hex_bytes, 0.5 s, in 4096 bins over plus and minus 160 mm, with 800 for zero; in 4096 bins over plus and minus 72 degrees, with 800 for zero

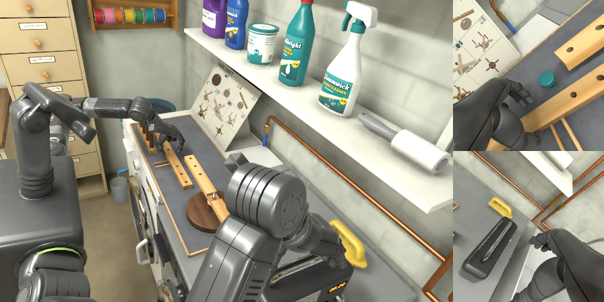R 149 428 310, 0 100 0, 90 0 44, 96, tips 15 -12 123, 21 106 124, 4 106 125, -13 107 122, -28 104 102. L -170 712 1012, 0 100 1, -90 0 -43, 47, tips 15 -15 124, 24 -77 125, 6 -78 126, -10 -40 66, -21 -40 59. Base. Camera 762, 4 57 82, 100 -8 0

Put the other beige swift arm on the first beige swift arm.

8008008008008008000008008008008008008008008008008008008008008008008077FF8FD80080080081B800800800800800800800800800800800800800800800800800800
